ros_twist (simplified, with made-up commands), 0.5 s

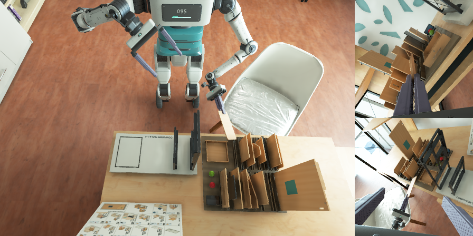R 505 -72 502, 38 65 -66, 35 -76 -55, 128. L 523 261 89, 97 22 -9, 6 -59 -80, 4. Base. Camera 1059 -42 1108, -44 2 -90, 1 100 2

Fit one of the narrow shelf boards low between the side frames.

right_twist: {linear: {x: 0.000, y: 0.000, z: 0.000}, angular: {x: 0.00, y: 0.00, z: 0.00}}
right_gripper: {position: 0.128}
left_twist: {linear: {x: -0.169, y: -0.071, z: -0.034}, angular: {x: 1.04, y: 0.18, z: 0.23}}
left_gripper: {position: 0.000}
cmd_vel: {linear: {x: 0.000, y: 0.000}, angular: {z: 0.000}}
